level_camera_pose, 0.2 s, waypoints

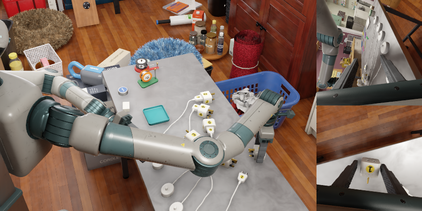R 362 1129 1028, -1 100 0, -9 0 -100, 68. L -67 1040 959, 75 27 -60, -43 89 -15, 65. Camera 1151, -2 65 76, 100 2 0
R591782507499600500491500400068 L483760490575527440457589485065

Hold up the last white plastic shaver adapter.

R590783507500600500491499400037
